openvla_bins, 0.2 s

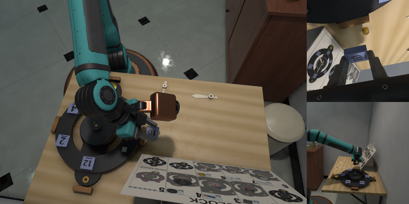R -5 94 698, 62 46 64, 17 -87 46, 39. Base. Camera 741, -3 -47 -88

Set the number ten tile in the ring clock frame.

96 142 124 128 127 125 1 128 128 128
